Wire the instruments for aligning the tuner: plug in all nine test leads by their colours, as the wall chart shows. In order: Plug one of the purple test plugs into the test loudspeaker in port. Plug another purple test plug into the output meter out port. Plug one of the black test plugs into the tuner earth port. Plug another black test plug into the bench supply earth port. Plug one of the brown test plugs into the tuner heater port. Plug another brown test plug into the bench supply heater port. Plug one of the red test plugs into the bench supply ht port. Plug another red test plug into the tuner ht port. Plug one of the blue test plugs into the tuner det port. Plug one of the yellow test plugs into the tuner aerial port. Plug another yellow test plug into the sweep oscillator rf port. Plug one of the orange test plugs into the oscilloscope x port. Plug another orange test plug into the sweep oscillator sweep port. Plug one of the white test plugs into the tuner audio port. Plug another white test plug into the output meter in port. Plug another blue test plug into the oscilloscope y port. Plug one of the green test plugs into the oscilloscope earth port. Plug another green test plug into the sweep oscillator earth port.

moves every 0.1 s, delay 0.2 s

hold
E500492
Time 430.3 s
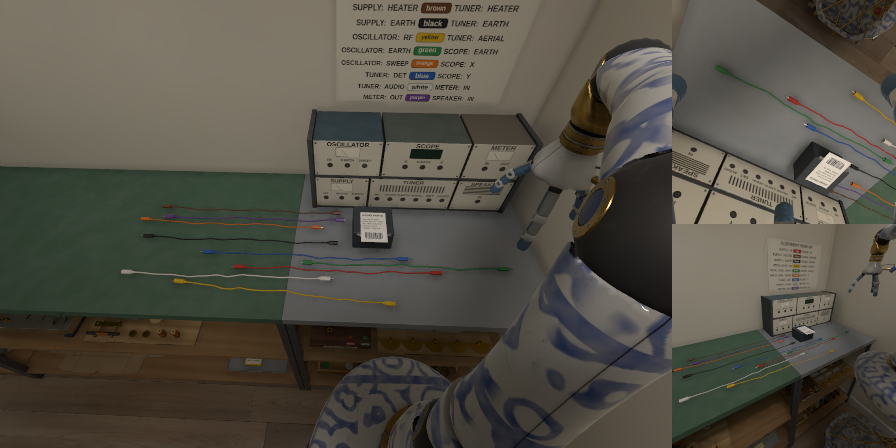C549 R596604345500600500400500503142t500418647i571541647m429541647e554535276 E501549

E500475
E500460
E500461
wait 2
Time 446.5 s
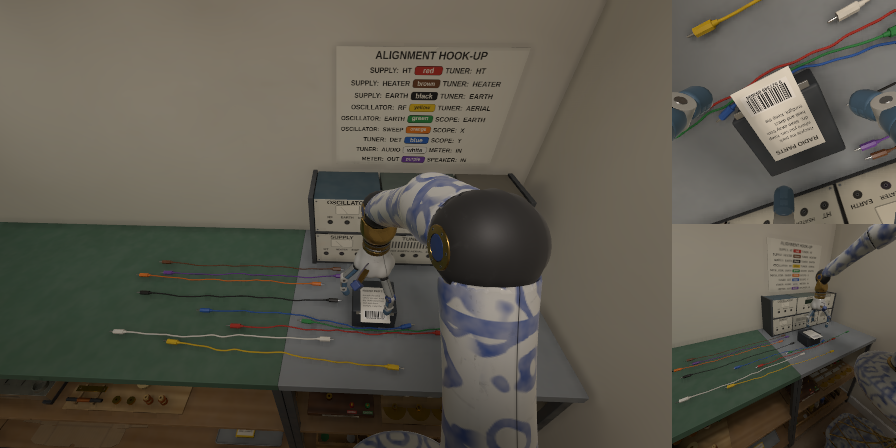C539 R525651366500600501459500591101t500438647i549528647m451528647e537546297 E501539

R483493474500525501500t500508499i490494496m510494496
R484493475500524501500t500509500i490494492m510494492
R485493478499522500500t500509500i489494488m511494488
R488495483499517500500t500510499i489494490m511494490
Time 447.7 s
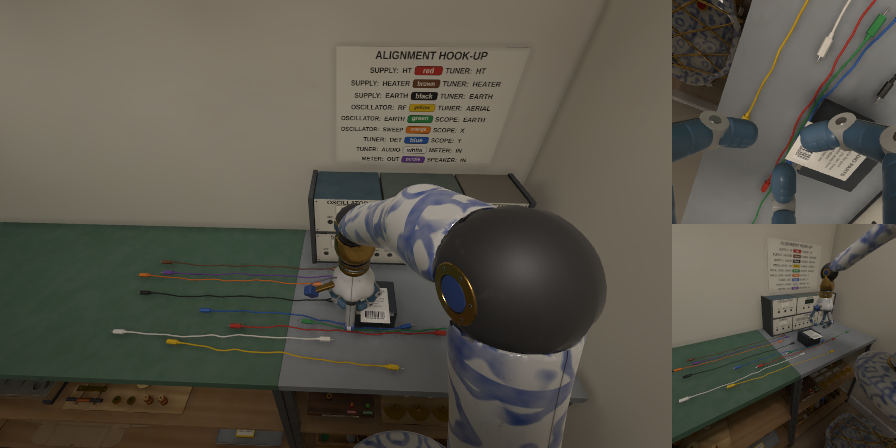C539 R514646350500600500514500599028t500473633i517510633m483510633e534541283 E501539

Rt500507500m501499500 B524520494
B524520494
Rt500505500 B517514495
Rt500501499i497498498m503498498
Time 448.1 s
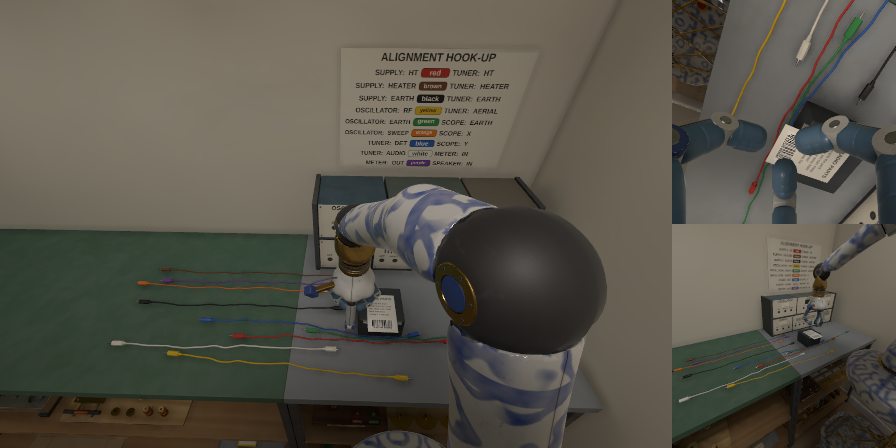C539 R514647349501600500514500599020t500481633i515509633m485509633e535541283 E501539

Rt500501500i501500500m499500500
Ri501500500m499500500
hold
hold
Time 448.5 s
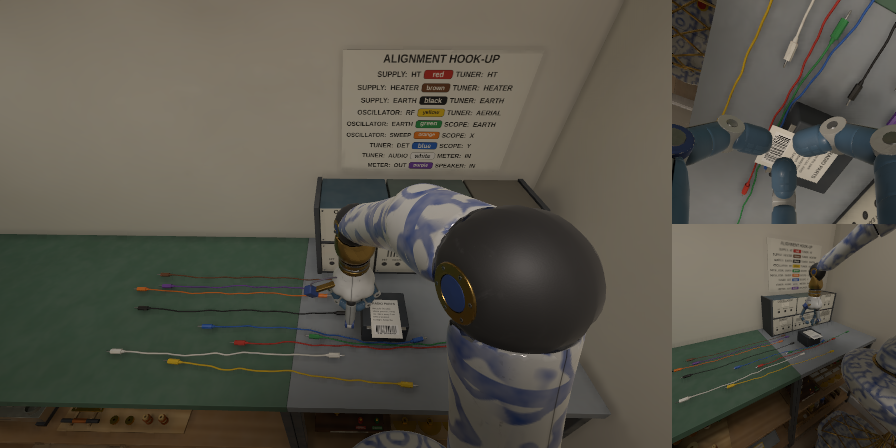C539 R514646350500600500514500599018t500482632i514508632m486508632e534541284 E501539

hold
hold
R499501500499501501500
R498503500498503502500
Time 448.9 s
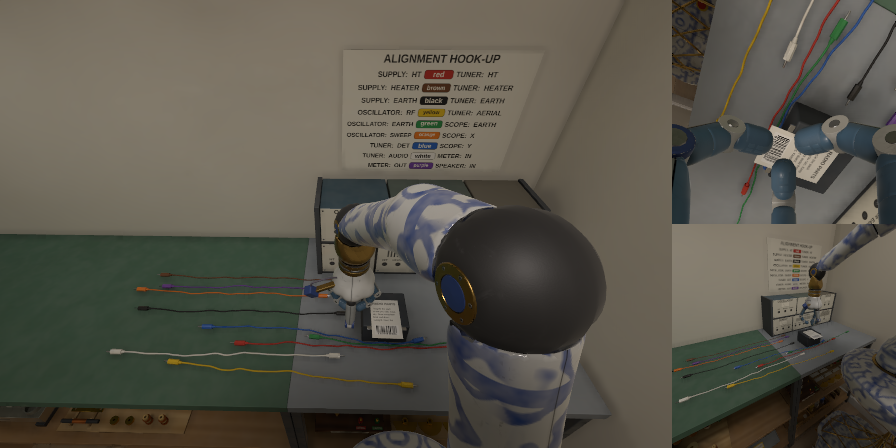C539 R514647350500600500514500599018t500483633i515508632m485508632e534541283 E501539

R497506500497505504500
R495508500495507507500
R492509500493509509500
R490511502492512511500
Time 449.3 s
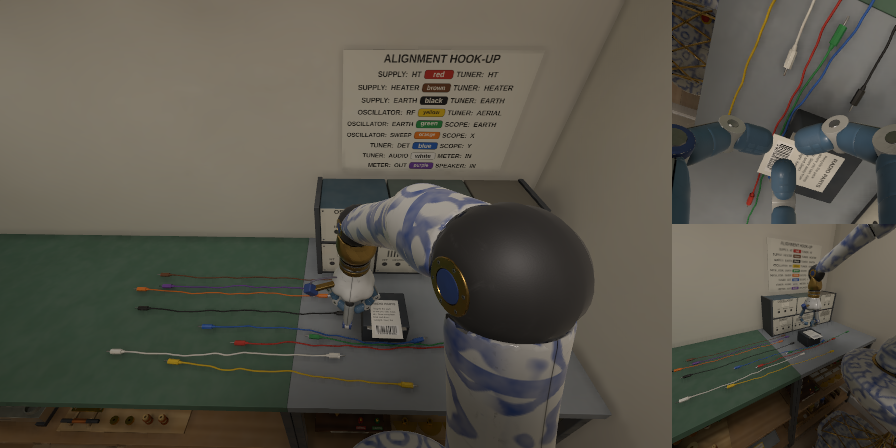C539 R512649349494600495521506598019t500483633i515508632m485508632e534542286 E501539

R488513505492515513500e499509519
R486513511493518516500e499510522
R478512525497521518500e501511523
R469509546506527517500
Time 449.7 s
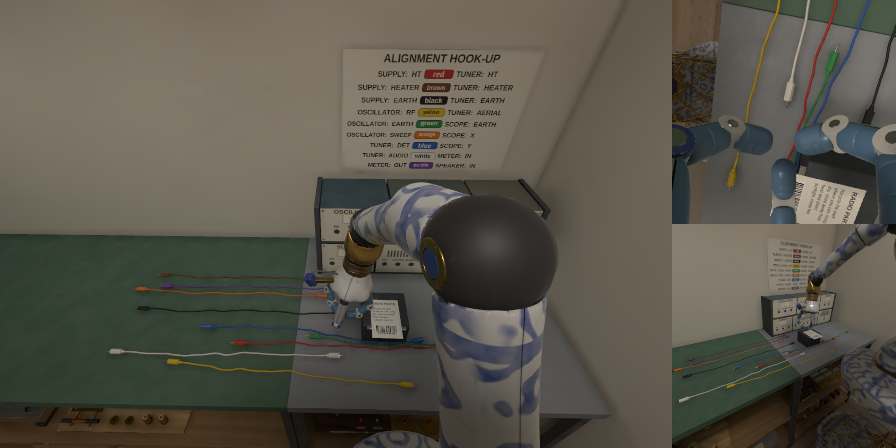C539 R506654352473596487539523589019t500483633i515508632m485508632e534546295 E501539

R465505562515532513500
R467499568518536511500
R475495569517539511500
R486492567516543511500e500507511
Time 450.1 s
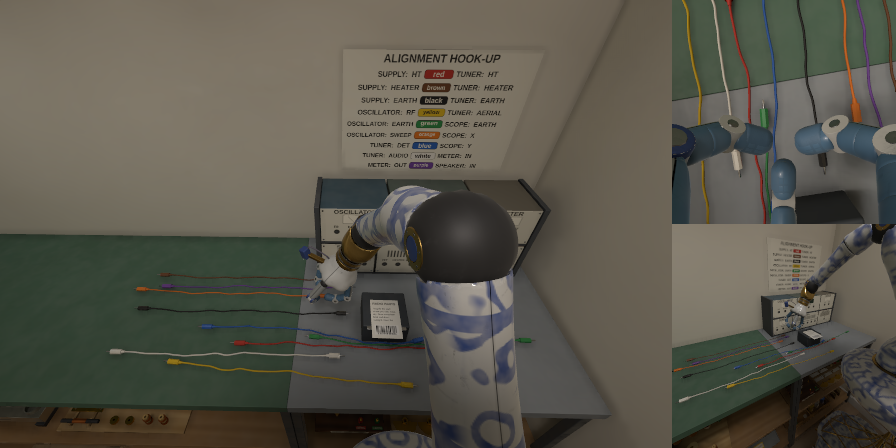C539 R492657377455588518570522568019t500483633i515508633m485508632e532550303 E501539

R498492560514546510500
R510493550512549510500
R521497539509550509500
R531500525506551507500e499510512
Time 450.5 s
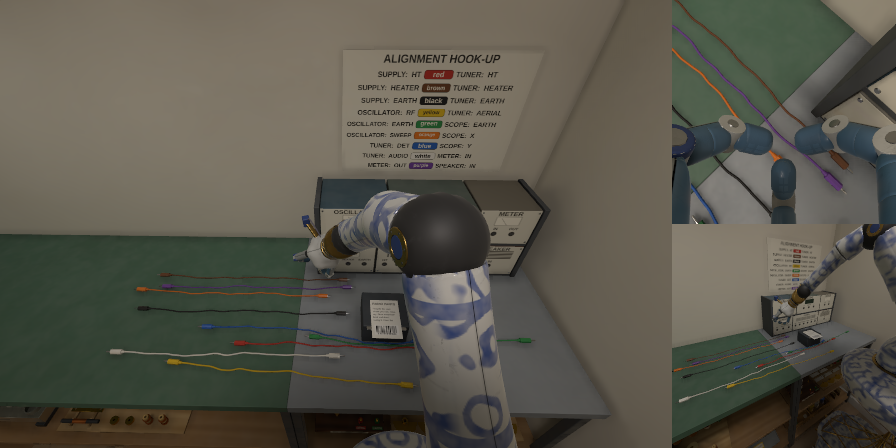C539 R491654404471574560596526515019t500483633i515508633m485508632e531554308 E501539

R524489511505551508500e495507506
R488457496508551520500e486496491
R447428479511550535500e479487477
R432426465510549543500e478487474
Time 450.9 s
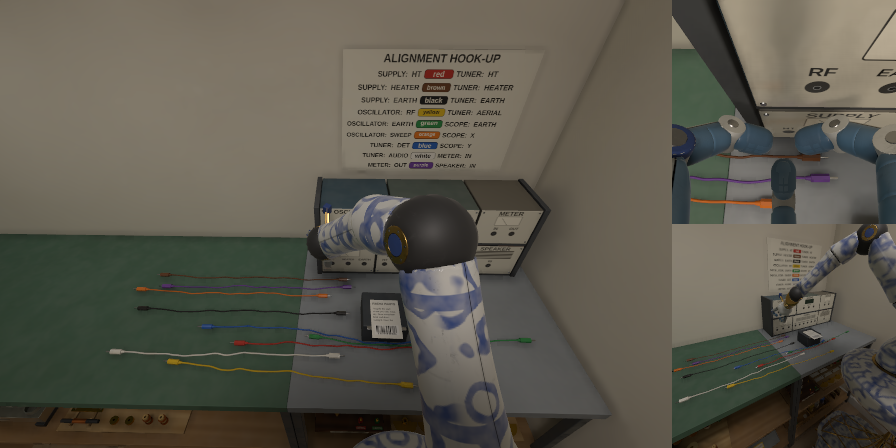C539 R498647410509567573574545450019t500483633i515508633m485508632e528556309 E501539

R452459471504551541500e478502493
R484505488498556534500e478523522
R504536497493559527500e479539538
R510541492492557520500e482543538
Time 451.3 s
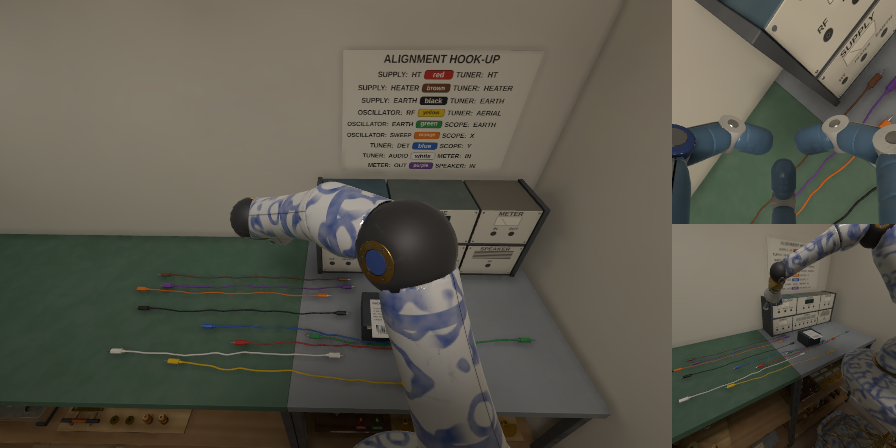C539 R479630400525572565487569429019t500483633i515508633m485508632e520557308 E501539

R508519484495548512500e488535528
R505489482498535505500e494521516
R506470482499526501500e498512509
R507465482499521499500e500508506
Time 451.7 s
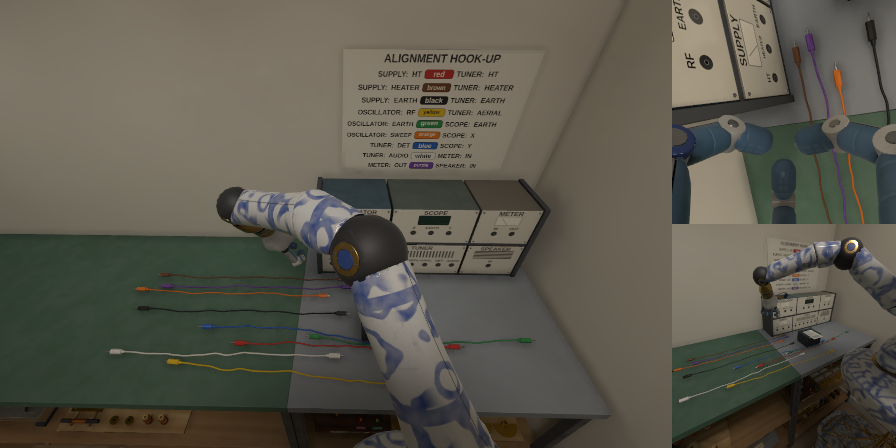C539 R483638393545583534430556455019t500483633i515508633m485508632e515570319 E501539

R509467483499518499500e500505505
R510472485498516499500e500505504
R509476487498514499500e499505503
R507481489498511499500e498504502
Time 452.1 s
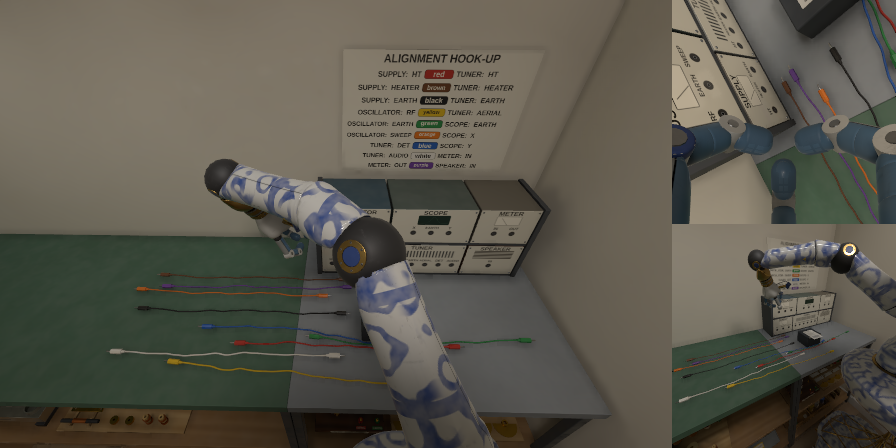C539 R486625386552583519420555475019t500483633i515508633m485508632e516572321 E501539

R506486491499508498500e499503502
R504492495499505499500
R502497498
R501499499500501499500
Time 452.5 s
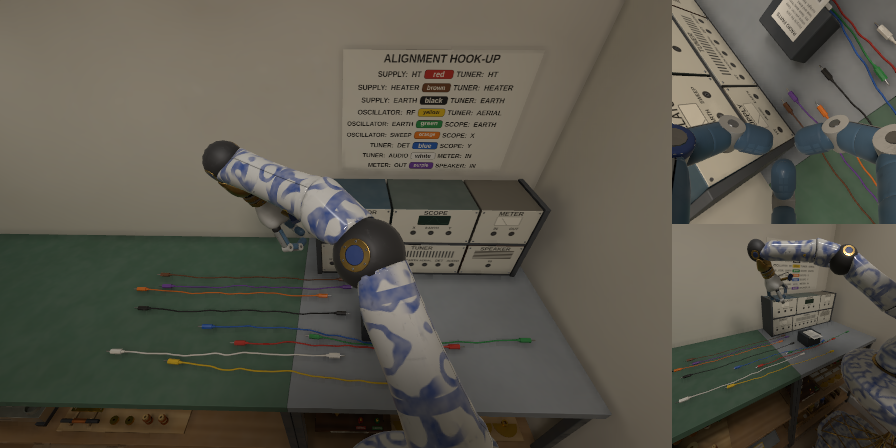C539 R489619382554583511418555484019t500483633i515508633m485508632e516573322 E501539

hold
hold
hold
R500502500
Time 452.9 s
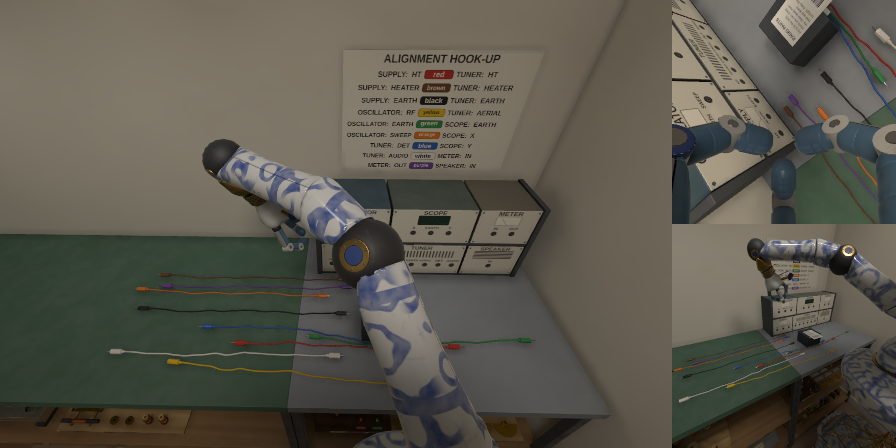C539 R489618381555583510419556485019t500483633i515508633m485508632e516574322 E501539

R500507500e500507500
R500513500e500515500
R500519500e500520500
R500524500e501520500
R501524500e502520500
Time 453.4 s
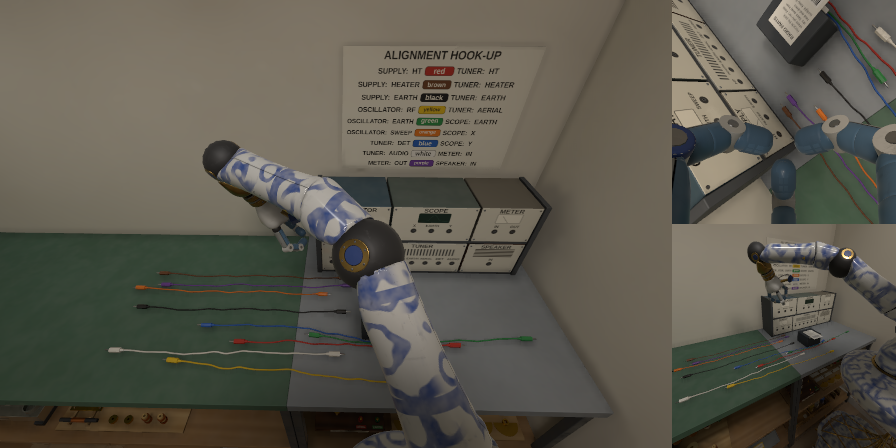C539 R489619381555583510419556485019t500483633i515508633m485508632e516575322 E501539

R500521500e501520500
R500519500e500520500
R500520500e500520500
R500520500e501520500
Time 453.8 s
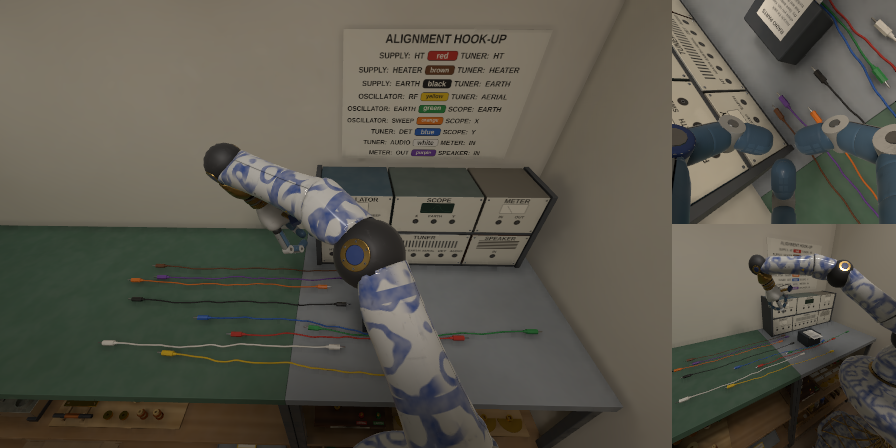C539 R489620382555583510419556485019t500483633i515508633m485508632e516575322 E501539

R500518500e500519500
R500518500e500518499
R500517500e500518499
R500518499e501518500
